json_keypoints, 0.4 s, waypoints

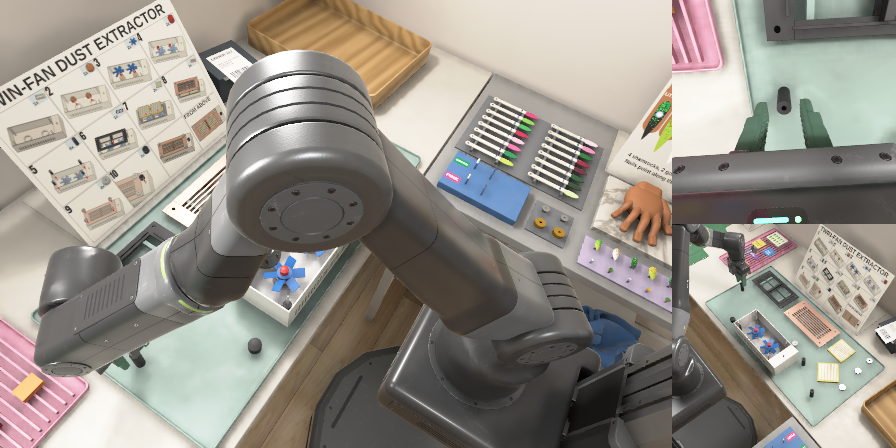R 527 288 63, 0 -1 -100, 3 -100 1, 32. Base. Camera 205 380 790, 21 -54 -82, -85 -51 12
{"arm": {"points": [526.9, 289.3, 183.0, 525.8, 314.4, 62.8, 527.4, 262.5, 63.2]}, "base": [0.0, 0.0, 0.000]}

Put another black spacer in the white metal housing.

{"arm": {"points": [525.9, 287.9, 172.0, 525.4, 313.7, 52.0, 526.9, 261.8, 52.1]}, "base": [0.2, 0.0, 0.000]}
